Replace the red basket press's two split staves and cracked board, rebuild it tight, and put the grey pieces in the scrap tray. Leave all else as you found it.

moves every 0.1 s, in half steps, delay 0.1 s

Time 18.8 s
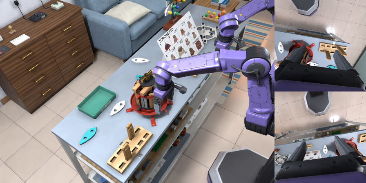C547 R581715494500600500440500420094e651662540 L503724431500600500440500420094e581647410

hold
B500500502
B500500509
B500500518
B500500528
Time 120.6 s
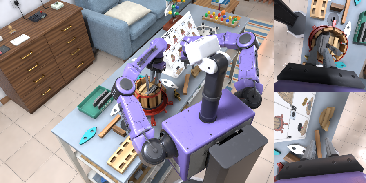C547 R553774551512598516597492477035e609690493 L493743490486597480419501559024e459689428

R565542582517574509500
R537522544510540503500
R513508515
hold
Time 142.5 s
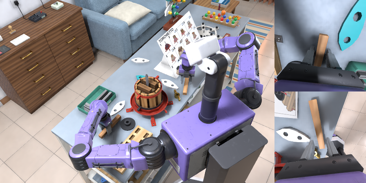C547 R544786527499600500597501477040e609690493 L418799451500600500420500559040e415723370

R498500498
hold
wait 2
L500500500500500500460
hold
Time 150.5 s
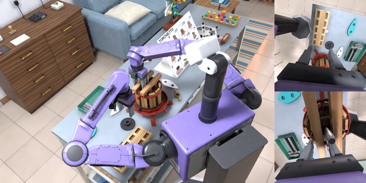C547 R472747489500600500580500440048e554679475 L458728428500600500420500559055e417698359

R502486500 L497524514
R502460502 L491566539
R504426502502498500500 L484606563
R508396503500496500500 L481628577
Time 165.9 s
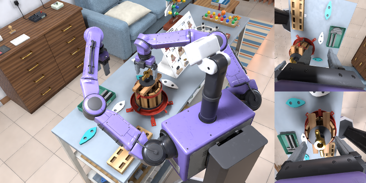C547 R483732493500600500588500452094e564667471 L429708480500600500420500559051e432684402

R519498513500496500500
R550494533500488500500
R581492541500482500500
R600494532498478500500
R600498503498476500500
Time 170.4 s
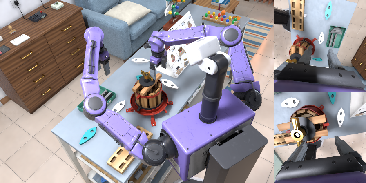C547 R497733495500600500557500582094e577668479 L429708480500600500420500559051e432684402

R397502513498476500500
R409504548500476500500
R431504577500478500500
R462504593502478502500
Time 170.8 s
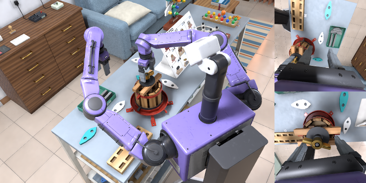C547 R482734496501600499546500589094e563673477 L429708480500600500420500559051e432684402

R498502598502478502500
R534502588502476502500
R561500570502476502500
R579500539500476500500
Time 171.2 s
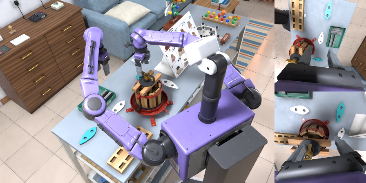C547 R480734512500600500532500595094e558680479 L428708480500600500420500559051e432684402

R584500503500478500500
R574500465500476500500e589456512
R554500432500476500500
R533484430500480500500
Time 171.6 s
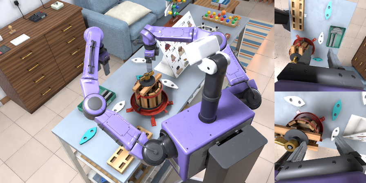C547 R493735513500600500518500598094e573674482 L429708480500600499420501559051e432684402

R515456449
R492444464
R463458458
R440486442
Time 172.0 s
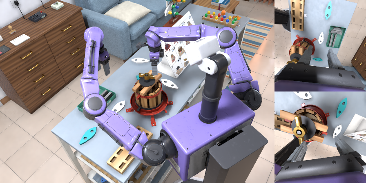C547 R496729505499600500512500599094e576670480 L429708480500600500420500559051e432684402

R425508429
R436522438
R459532463
R485536485
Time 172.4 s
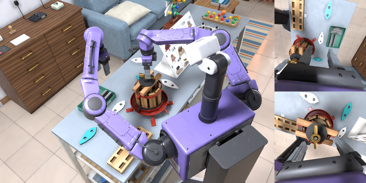C547 R484729493500600500512500599094e566671476 L428708480500600500420500559051e432684402

R498538498
R502530500
hold
hold
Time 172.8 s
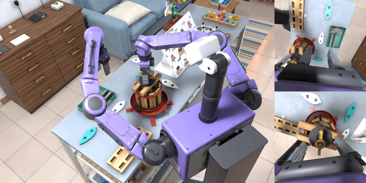C547 R483735493500600500512500599094e566673478 L429708480500600500420500559051e432684402

hold
hold
hold
hold
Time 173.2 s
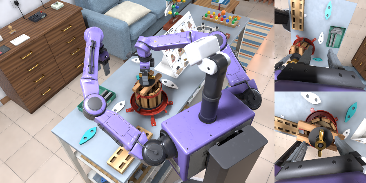C547 R483736492500600500512500599094e566673478 L429708480500600500420500559051e432684402

hold
R500500500500500500460
R500500500500500500460
R500500500500500500460
R500500500500500500460
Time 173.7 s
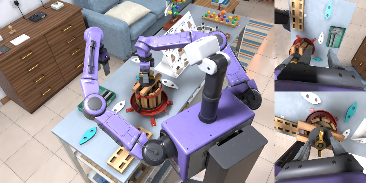C547 R483736493500600500512500599051e566673478 L429708480500600500420500559051e432684402

R500500500500500500460
R500500498500500500490
R500500500500522500490
R500500500500562500490e497492492
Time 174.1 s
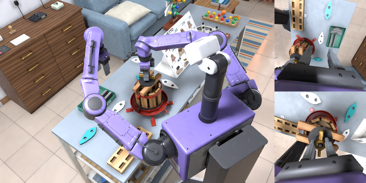C547 R483736493500600500514500599033e566673478 L429708480500600500420500559051e432684402

R500500500500600500500
R500500500498620500500
R500500500498626500500
R500500500498628500500
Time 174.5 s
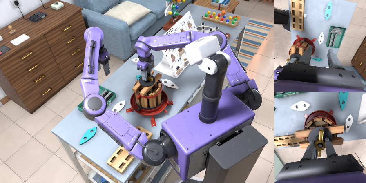C547 R483736493500600500569500572033e565671476 L429708480500600500420500559051e432684402

R500500500498630500500e497488484
R500500500500630500500
R500498500500618500500
R500498500500598500500
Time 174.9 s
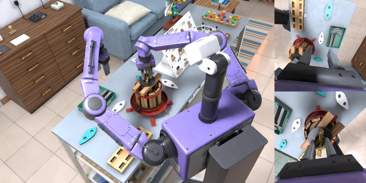C547 R483736493500600499600500506033e564669474 L429708480500600500420500559051e432685402

R500498500500582500500
R500498500500572500500
R500498500500570500500
R500498500500570500500
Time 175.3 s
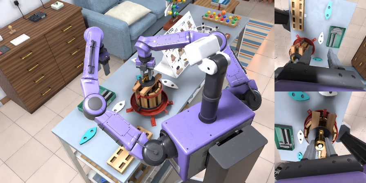C547 R483736493500600500593500463033e564669473 L429708480500600500420500559051e432684402

R500498500500564502500
R500498500500550502500
R500498500500538502500
R502498500500530502500
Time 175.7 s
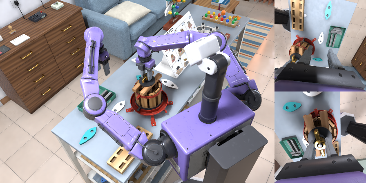C547 R483736493500600500578500438034e563668472 L429708480500600500420500559051e432684402

R500498500500526500500
R502498500500524500500
R502498500500530500500e497492490
R502498500500544500500
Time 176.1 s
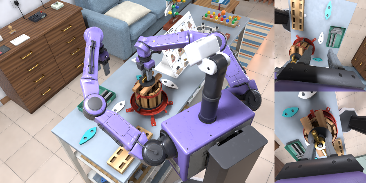C547 R483736493500600500566500425032e563667471 L429708480500600500420500559051e432684402

R500498500500558500500
R500498500500566500500
R500498500500572500500
R500498500500574500500
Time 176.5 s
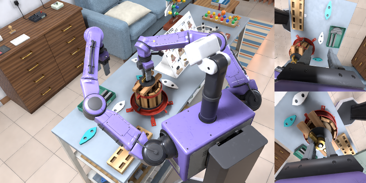C547 R483736493499600500538500408033e563666469 L429708480500600500420500559051e432684402

R500498500500566500500
R500500500500486500500
R500500500500472500500
hold
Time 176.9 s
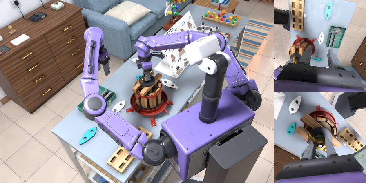C547 R483736493500600500528500404033e562666469 L429708480500600500420500559051e432684402

R500500500500488500490
R500500500500498500490
R500500500500498500528
hold
